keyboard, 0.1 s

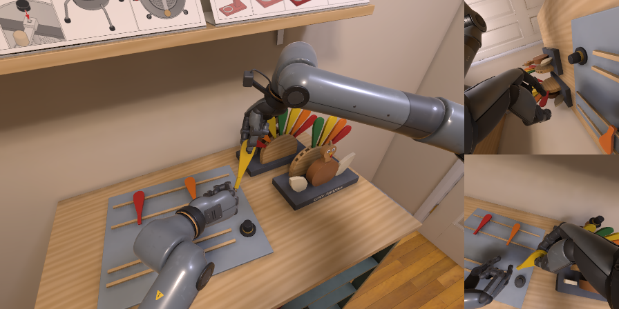R 23 351 449, -26 88 -39, -23 33 91, 3, tips 17 37 124, 24 57 124, 6 56 125, -14 43 56. L -57 446 378, -11 38 92, -99 3 -13, 17, tips 17 -23 123, 26 -69 125, 6 -44 74, -13 -40 66. Camera 592, -3 64 77, 100 5 0

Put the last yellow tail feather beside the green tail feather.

R> d9 r3 w6 i3 q1 l2 x3 L> a8 f4 w9 k3 q2 l2 x1
